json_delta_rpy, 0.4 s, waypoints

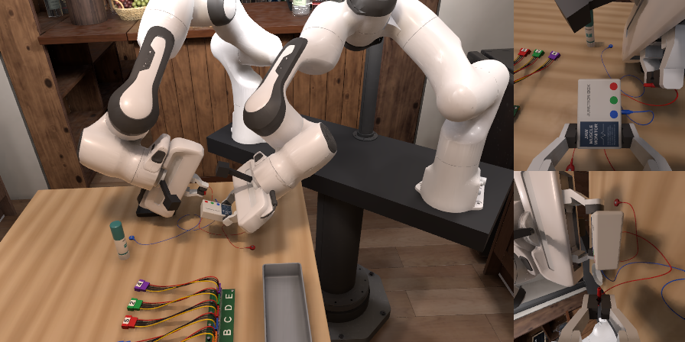R 606 -74 103, -58 64 -50, 35 -37 -86, 4. L 614 12 78, 55 -58 -60, -73 -69 0, 45. Camera 1172 546 673, -66 -53 -54, -60 80 -4

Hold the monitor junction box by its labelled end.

{"right": {"position": {"x": 0.0, "y": 4.1, "z": -1.6}, "rotation": {"roll": 0.4, "pitch": 0.2, "yaw": -0.3}, "grip": 0.00}, "left": {"position": {"x": -2.1, "y": 0.4, "z": 4.5}, "rotation": {"roll": -2.1, "pitch": -1.9, "yaw": -0.5}, "grip": 0.43}}
